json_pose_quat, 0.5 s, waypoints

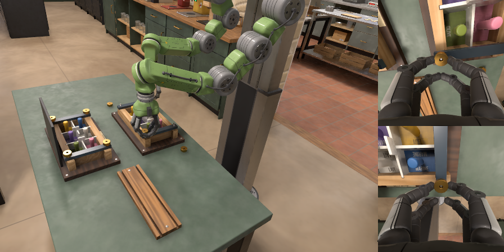R 412 -178 87, 0 0 -100, 0 -100 0, 22, tips 19 -19 146, 18 20 147, -18 14 146, -18 -14 146. L 573 86 89, 0 1 -100, -98 18 0, 18, tips 18 17 146, 18 -17 146, -18 -5 141, -18 5 141. Base. Camera 964 850 697, -51 -66 -55, -82 57 9
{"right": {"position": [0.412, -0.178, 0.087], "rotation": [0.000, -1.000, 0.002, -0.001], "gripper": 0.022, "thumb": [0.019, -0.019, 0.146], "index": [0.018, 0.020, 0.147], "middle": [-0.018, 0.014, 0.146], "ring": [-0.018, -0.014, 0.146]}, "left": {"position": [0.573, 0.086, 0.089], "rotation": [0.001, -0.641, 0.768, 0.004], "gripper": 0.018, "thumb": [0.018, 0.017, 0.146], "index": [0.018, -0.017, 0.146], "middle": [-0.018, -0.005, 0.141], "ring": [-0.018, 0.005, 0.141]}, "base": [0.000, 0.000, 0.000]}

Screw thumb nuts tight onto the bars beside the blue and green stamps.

{"right": {"position": [0.423, -0.163, 0.086], "rotation": [0.001, -0.844, 0.537, -0.003], "gripper": 0.004, "thumb": [0.019, 0.003, 0.137], "index": [0.018, -0.011, 0.133], "middle": [-0.018, -0.011, 0.134], "ring": [-0.018, 0.011, 0.134]}, "left": {"position": [0.588, 0.073, 0.089], "rotation": [0.001, -0.133, 0.991, 0.003], "gripper": 0.004, "thumb": [0.018, -0.004, 0.137], "index": [0.018, 0.014, 0.131], "middle": [-0.018, 0.012, 0.133], "ring": [-0.018, -0.012, 0.133]}, "base": [0.000, 0.001, 0.000]}
